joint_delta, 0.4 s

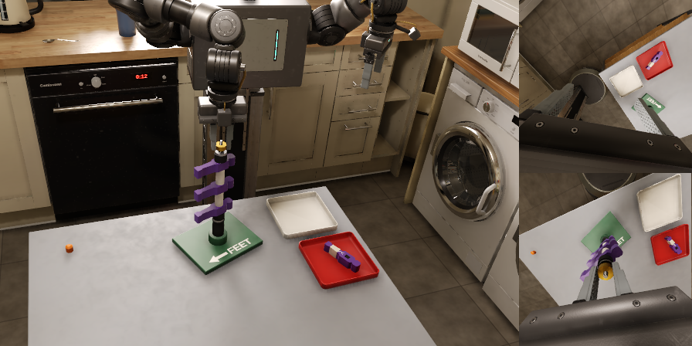R joints 125 16 -117 91 -73 33 164, 549 -159 332, 0 0 -100, 3 100 0, 25. L joints 153 37 -124 122 -72 45 -141, 401 278 428, 0 0 -100, 78 -63 0, 110. Torso joints 718. Camera 1638 -355 1050, -78 22 -58, 22 97 7

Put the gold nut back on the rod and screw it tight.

R499500501502501498502510
